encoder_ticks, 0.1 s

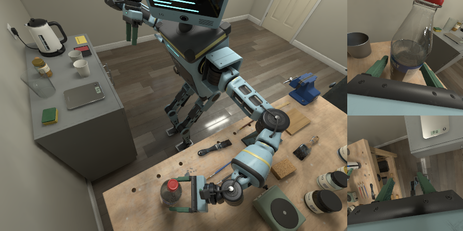R joints 143 24 -67 108 -70 100 92, 383 -38 355, 27 22 -94, 3 -97 -22, 62. L joints 110 94 -98 79 -18 48 -86, 503 594 104, 76 -50 -42, -55 -83 0, 88. Torso joints 414. Camera 601 672 755, -35 -49 -80, -86 50 7
3678,2325,1288,3280,1251,3182,3095,62,3304,3121,929,2943,1845,2593,1065,88,414

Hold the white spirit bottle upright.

3678,2325,1288,3280,1251,3182,3095,62,3292,3094,920,2937,1864,2566,1050,88,414
